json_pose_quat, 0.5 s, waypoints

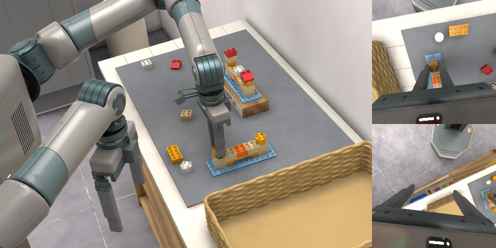R 494 -169 1039, 0 0 -100, 0 100 0, 128. L 563 266 821, 0 1 -100, -57 82 1, 30. Base. Camera 967 -985 1931, -29 74 -61, 96 27 -13
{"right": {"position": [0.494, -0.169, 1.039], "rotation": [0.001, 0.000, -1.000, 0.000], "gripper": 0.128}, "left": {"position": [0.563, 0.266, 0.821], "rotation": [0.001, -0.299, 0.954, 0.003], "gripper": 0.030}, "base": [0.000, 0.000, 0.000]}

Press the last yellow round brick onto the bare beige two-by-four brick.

{"left": {"position": [0.562, 0.266, 0.818], "rotation": [0.001, -0.303, 0.953, -0.002], "gripper": 0.000}}
